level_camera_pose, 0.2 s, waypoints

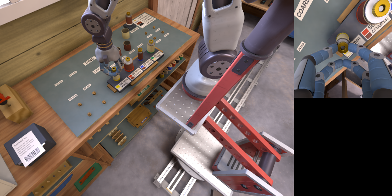R -157 509 436, 1 100 0, 100 -1 3, 17, tips 18 -16 147, 18 17 147, -18 5 143, -18 -6 143. Base. Camera 1444, 1 87 49, 100 -1 0
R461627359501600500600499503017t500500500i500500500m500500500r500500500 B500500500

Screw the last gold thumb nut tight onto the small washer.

R461627359501600500600499503022t500496499i500504499m500504500r500496500
